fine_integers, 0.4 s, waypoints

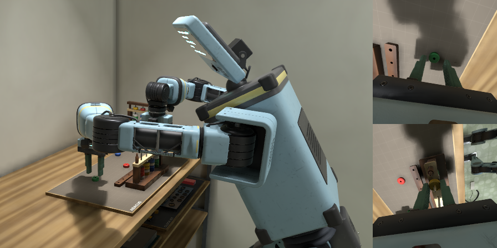R 441 -63 127, 0 0 -100, -100 1 0, 24. L 606 106 49, 1 0 -100, 100 -1 1, 38. Base. Camera -96 1140 573, 32 -91 -26, -94 -34 5
44121,-6339,12686,22122,-22286,16,2424,60576,10623,4870,22269,22093,51,3779,0,0,0

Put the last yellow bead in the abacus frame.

44068,-6325,12411,22132,-22288,11,0,60569,10627,4874,22269,22093,51,3779,2,-18,-1
